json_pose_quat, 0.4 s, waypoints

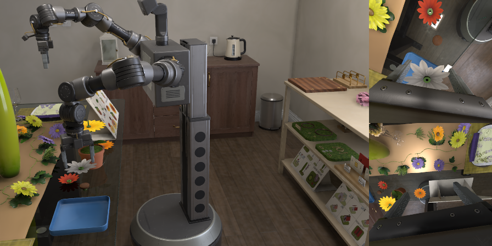R 621 -160 434, 0 0 -100, 0 -100 0, 110. L 505 461 164, 0 0 -100, -99 -15 0, 92. Base. Camera 460 1817 833, -26 -89 -37, -96 28 -1
{"right": {"position": [0.621, -0.160, 0.434], "rotation": [0.000, 1.000, 0.000, -0.001], "gripper": 0.110}, "left": {"position": [0.505, 0.461, 0.164], "rotation": [0.002, 0.760, -0.650, 0.000], "gripper": 0.092}, "base": [0.000, 0.000, 0.000]}

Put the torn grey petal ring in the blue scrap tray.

{"left": {"position": [0.523, 0.578, 0.092], "rotation": [-0.001, 0.760, -0.650, 0.001], "gripper": 0.078}}
